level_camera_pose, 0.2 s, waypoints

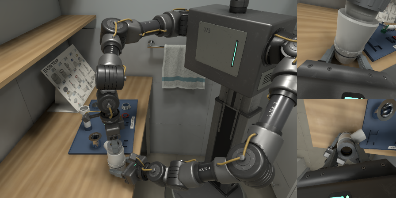R -143 590 600, 0 100 0, -27 0 96, 55. L -138 711 598, -80 35 49, 52 0 85, 65. Base. Camera 729, -1 54 84, 100 2 0
R464648400500600500473500596055 L466678399420535549552500585065 B500500500

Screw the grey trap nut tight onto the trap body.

R464648400500600500524500597045 L465678399420536549552500585055
